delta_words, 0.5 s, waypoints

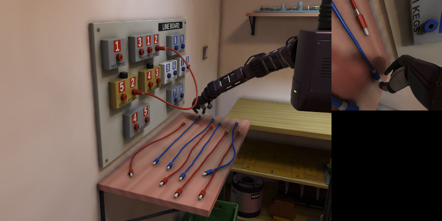R 184 510 1591, 22 85 48, -91 0 42, 12, tips 12 22 104, 13 56 105, 5 37 62, -9 34 56, -18 33 50. Base. Camera 547, 0 30 95, 100 0 0

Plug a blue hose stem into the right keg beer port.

R left 8 down 23 near 2 tipaway 1 ccw 2 open 1t500500500i500500500m500500500r500500500l500500500
